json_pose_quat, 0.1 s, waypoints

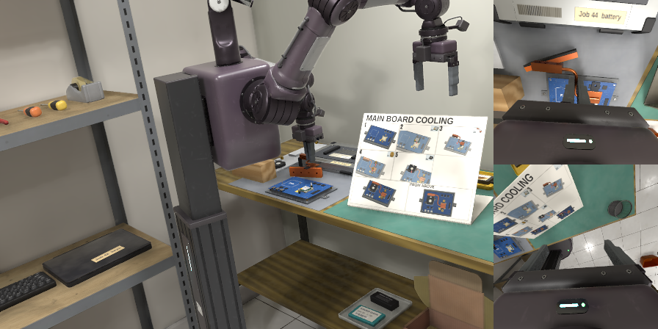R 471 -349 390, 0 0 -100, 0 -100 0, 110. L 392 220 91, 1 0 -100, 27 -96 0, 5. Base. Camera -500 -1446 717, 34 89 -31, 90 -40 -15
{"right": {"position": [0.471, -0.349, 0.390], "rotation": [0.000, -1.000, 0.000, 0.002], "gripper": 0.110}, "left": {"position": [0.392, 0.220, 0.091], "rotation": [0.000, 0.990, 0.138, 0.006], "gripper": 0.005}, "base": [0.000, 0.000, 0.000]}

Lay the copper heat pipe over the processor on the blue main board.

{"right": {"rotation": [0.000, -1.000, 0.000, 0.001]}, "left": {"position": [0.336, 0.183, 0.072], "rotation": [0.001, 0.991, 0.131, 0.003], "gripper": 0.006}, "base": [0.001, 0.000, 0.000]}
